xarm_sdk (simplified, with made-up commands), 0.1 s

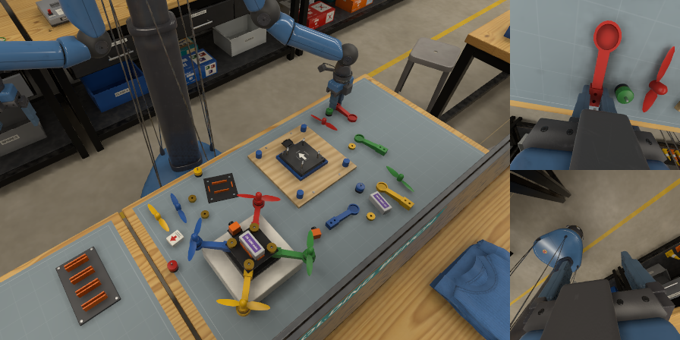R 191 -480 1007, 0 0 -100, -17 -98 0, 94. L 283 599 817, 0 0 -100, 32 -95 0, 21. Base. Camera 1148 -80 1720, -58 22 -78, 36 93 0
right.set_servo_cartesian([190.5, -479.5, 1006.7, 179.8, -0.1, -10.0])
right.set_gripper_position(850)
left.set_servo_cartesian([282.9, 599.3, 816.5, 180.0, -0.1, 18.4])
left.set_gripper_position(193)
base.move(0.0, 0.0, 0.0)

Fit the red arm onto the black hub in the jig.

left.set_servo_cartesian([283.6, 598.1, 835.2, 180.0, -0.1, 19.4])
left.set_gripper_position(0)
